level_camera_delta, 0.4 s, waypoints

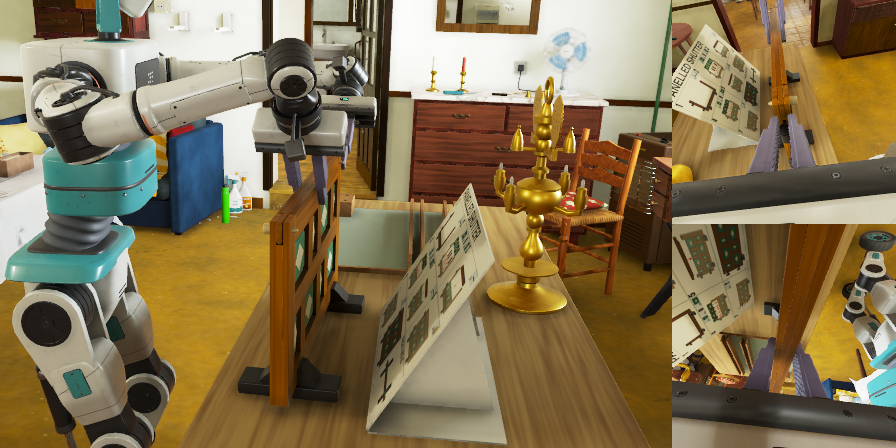R -33 279 1087, 9 79 60, -99 0 15, 25. L 7 282 1359, -11 58 -81, -99 0 13, 14. Base. Camera 546, 1 29 96, 100 -3 0

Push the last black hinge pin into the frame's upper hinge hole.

R500499500500499501524 L501500502502500500521 B500500500
